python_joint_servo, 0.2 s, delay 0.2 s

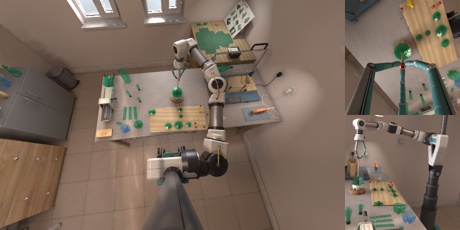R joints 103 15 -109 41 -71 90 81, 713 -102 331, 0 0 -100, -53 85 0, 13, tips 0 -12 198, 11 7 199, -12 7 200. Torso joints 414. Base. Camera 45 -10 1154, 37 -2 -93, -7 -100 0
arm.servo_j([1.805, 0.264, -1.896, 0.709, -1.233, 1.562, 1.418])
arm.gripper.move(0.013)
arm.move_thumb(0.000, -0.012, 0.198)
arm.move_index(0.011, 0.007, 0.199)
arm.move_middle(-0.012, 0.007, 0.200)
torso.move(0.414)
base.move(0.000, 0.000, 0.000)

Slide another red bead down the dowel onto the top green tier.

arm.servo_j([1.785, 0.345, -1.888, 0.861, -1.266, 1.439, 1.485])
arm.gripper.move(0.000)
arm.move_thumb(-0.001, -0.008, 0.198)
arm.move_index(-0.001, 0.004, 0.195)
arm.move_middle(0.004, 0.001, 0.194)
